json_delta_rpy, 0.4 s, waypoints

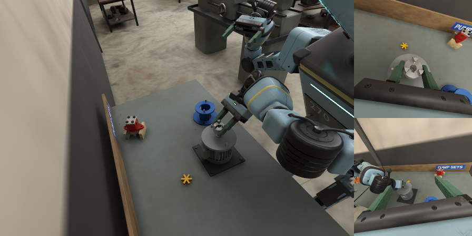R 319 -348 398, 80 52 -29, 55 -84 1, 110. L 471 -104 180, 71 14 -69, 20 -98 0, 44. Base. Camera 660 361 715, -5 -72 -69, -98 18 -11

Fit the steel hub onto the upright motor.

{"right": {"position": {"x": -0.2, "y": 0.0, "z": -0.2}}, "left": {"position": {"x": -0.7, "y": -0.3, "z": -11.8}, "rotation": {"roll": 0.0, "pitch": -0.1, "yaw": 0.0}, "grip": 0.31}}
